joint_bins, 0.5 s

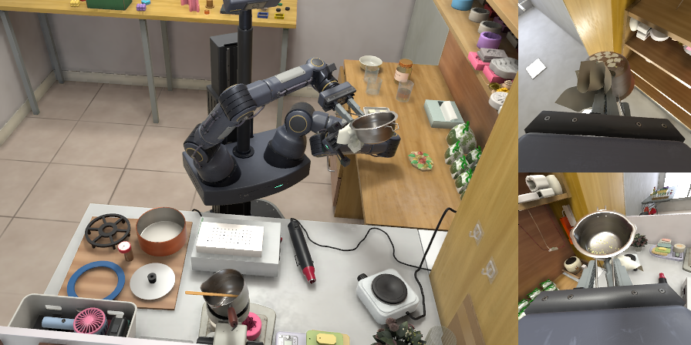R joints -35 46 62 88 67 -97 97, 405 178 385, 96 11 -24, 8 -99 -12, 33. L joints 48 82 91 139 140 84 59, 435 170 363, 68 8 73, -31 93 19, 2. Torso joints 360. Base. Camera 1347 -624 1165, -68 35 -65, 43 90 3

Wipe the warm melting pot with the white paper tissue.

145 114 135 148 135 143 101 47 163 117 138 135 139 84 151 12 128 128 128 128
